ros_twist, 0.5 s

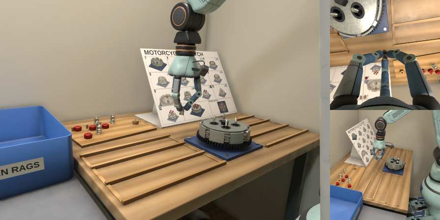R 387 101 99, 0 1 -100, 48 87 1, 11, tips 0 -13 146, 12 7 146, -12 7 146. Base. Camera -197 486 258, 85 -47 -24, -48 -88 4

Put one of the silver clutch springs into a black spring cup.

twist: {linear: {x: -0.178, y: -0.148, z: 0.057}, angular: {x: 0.01, y: 0.00, z: -0.12}}
gripper: {position: 0.000}
thumb: {thumb_x: 0.000, thumb_y: 0.000, thumb_z: 0.000}
index: {index_x: 0.000, index_y: 0.000, index_z: 0.000}
middle: {middle_x: 0.000, middle_y: 0.000, middle_z: 0.000}
cmd_vel: {linear: {x: 0.000, y: 0.000}, angular: {z: 0.000}}
